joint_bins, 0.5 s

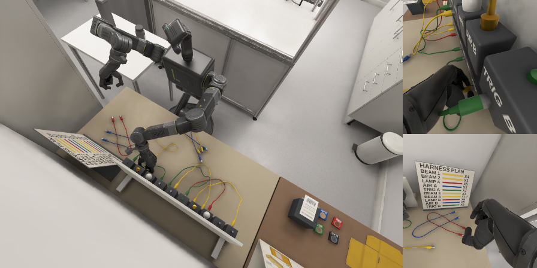R joints 146 43 -91 107 -89 101 -78, 473 -171 321, 16 22 -96, 82 -58 0, 13, tips 17 27 106, 17 66 108, 6 44 74, -10 40 66, -21 39 59. L joints 113 10 -115 66 -107 86 -18, 694 125 41, 51 -12 -85, 3 -99 16, 5, tips 17 -33 106, 18 -62 108, 6 -44 70, -10 -41 64, -21 -40 57. Torso joints 172. Base. Camera 818 460 1105, -42 -15 -89, -51 86 9

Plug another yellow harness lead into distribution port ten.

128 128 128 129 128 128 128 33 128 128 128 128 128 128 128 128 128 128 128 128 128 128 128 130 132 128 138 127 129 132 15 127 127 127 128 128 128 128 129 130 128 128 128 128 128 129 128 128 128 128
